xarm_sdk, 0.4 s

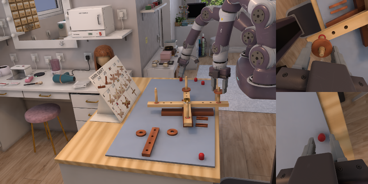R 483 -485 63, 25 -5 -97, -18 -98 1, 37. L 231 -7 152, -1 0 -100, 86 -50 -1, 50. Base. Camera 269 1273 703, 28 -88 -40, -96 -27 -8
right.set_servo_cartesian([483.1, -484.9, 63.2, 179.6, -14.6, -10.0])
right.set_gripper_position(338)
left.set_servo_cartesian([231.4, -7.1, 152.3, -179.4, 0.2, 59.9])
left.set_gripper_position(451)
base.move(0.0, 0.0, 0.0)

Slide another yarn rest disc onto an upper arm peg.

right.set_servo_cartesian([483.2, -484.9, 63.1, 179.6, -14.6, -10.0])
left.set_servo_cartesian([231.4, -6.9, 102.5, -179.6, 0.3, 59.9])
left.set_gripper_position(362)
base.move(0.1, 0.1, 0.0)
